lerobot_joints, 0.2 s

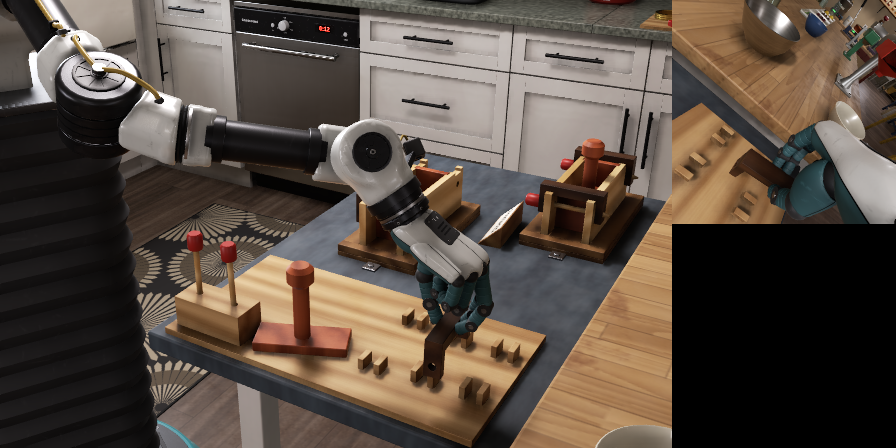R joints 0 65 65 42 -49 42, 357 -758 109, 0 -1 -100, 59 -81 0, 17, tips 15 28 124, 24 61 125, 6 60 126, -10 42 57, -22 41 51. Torso joints 457. Base. Camera -153 -1436 638, 42 80 -43, 88 -47 -1
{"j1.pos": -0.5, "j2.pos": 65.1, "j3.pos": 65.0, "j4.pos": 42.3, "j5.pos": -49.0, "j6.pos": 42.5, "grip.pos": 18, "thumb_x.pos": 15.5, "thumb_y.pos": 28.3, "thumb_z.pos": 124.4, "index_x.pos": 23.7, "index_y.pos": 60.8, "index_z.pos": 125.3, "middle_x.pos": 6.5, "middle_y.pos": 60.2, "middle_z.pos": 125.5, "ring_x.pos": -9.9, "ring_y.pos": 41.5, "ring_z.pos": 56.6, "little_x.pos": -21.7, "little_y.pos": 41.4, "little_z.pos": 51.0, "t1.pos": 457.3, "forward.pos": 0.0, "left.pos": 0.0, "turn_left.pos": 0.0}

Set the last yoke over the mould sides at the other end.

{"j1.pos": -9.7, "j2.pos": 74.9, "j3.pos": 78.6, "j4.pos": 50.3, "j5.pos": -48.5, "j6.pos": 46.2, "grip.pos": 2, "thumb_x.pos": 16.2, "thumb_y.pos": 43.3, "thumb_z.pos": 120.4, "index_x.pos": 22.6, "index_y.pos": 54.2, "index_z.pos": 122.9, "middle_x.pos": 5.4, "middle_y.pos": 51.4, "middle_z.pos": 121.5, "ring_x.pos": -10.0, "ring_y.pos": 41.7, "ring_z.pos": 56.6, "little_x.pos": -21.1, "little_y.pos": 41.0, "little_z.pos": 51.6, "t1.pos": 457.4, "forward.pos": 0.0, "left.pos": 0.0, "turn_left.pos": 0.0}
